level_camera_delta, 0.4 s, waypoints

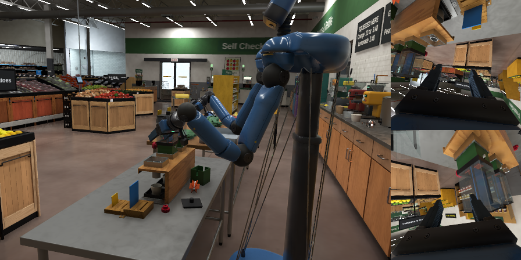R -61 247 1929, -73 54 -42, 50 0 -87, 64. L -152 258 1247, -55 57 61, -75 -1 -66, 65. Base. Camera 634, 0 18 98, 100 -3 0

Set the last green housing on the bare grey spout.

R500500500 L547552585489524497492 B500500500
